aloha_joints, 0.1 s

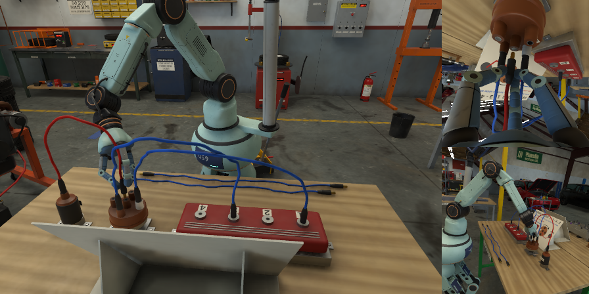R joints 12 26 108 -108 -49 -20, 533 65 164, 35 64 -68, -73 64 22, 7, tips 0 -24 147, 5 1 148, -5 2 148. Torso joints 271. Base. Camera 900 594 555, -76 -48 -44, -53 85 -1
[0.203, 0.449, 1.893, -1.889, -0.853, -0.353, 0.05, 0.000, -0.024, 0.147, 0.005, 0.001, 0.148, -0.005, 0.002, 0.148, 0.271, 0.000, 0.000, 0.000]

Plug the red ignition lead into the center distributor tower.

[0.205, 0.464, 1.866, -1.929, -0.875, -0.293, 0.17, 0.000, -0.001, 0.136, -0.026, -0.015, 0.122, 0.026, -0.015, 0.123, 0.271, 0.000, 0.000, 0.000]
